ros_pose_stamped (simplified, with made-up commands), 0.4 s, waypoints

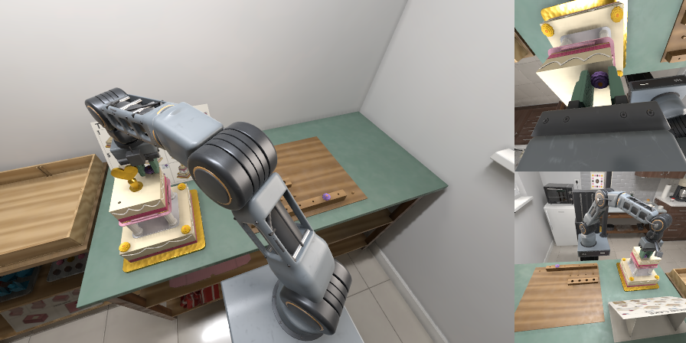R 479 313 263, 1 0 -100, -1 -100 0, 27. Base. Camera 14 141 683, 63 -21 -75, -32 -95 0
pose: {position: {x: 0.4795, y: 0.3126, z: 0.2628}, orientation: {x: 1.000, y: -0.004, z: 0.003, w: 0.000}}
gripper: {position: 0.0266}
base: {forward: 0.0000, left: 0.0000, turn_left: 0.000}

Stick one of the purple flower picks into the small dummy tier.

pose: {position: {x: 0.4795, y: 0.3129, z: 0.2523}, orientation: {x: 1.000, y: 0.001, z: -0.002, w: -0.001}}
gripper: {position: 0.0212}
base: {forward: 0.0004, left: 0.0000, turn_left: 0.000}
